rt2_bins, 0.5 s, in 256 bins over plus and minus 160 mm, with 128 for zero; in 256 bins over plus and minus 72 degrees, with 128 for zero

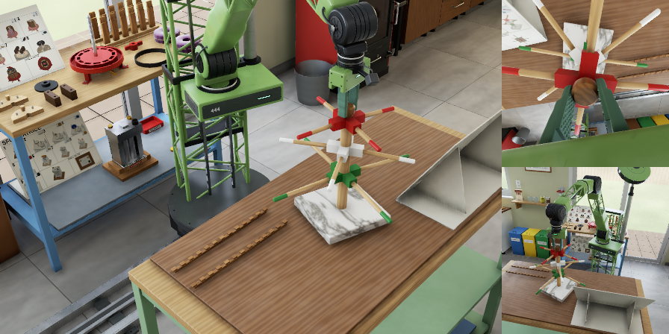R 929 24 1170, 0 1 -100, 39 -92 0, 34. Base. Camera 2064 -743 1972, -75 32 -58, 42 91 -4

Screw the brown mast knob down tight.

0 128 128 127 128 128 49 252 128 128 128
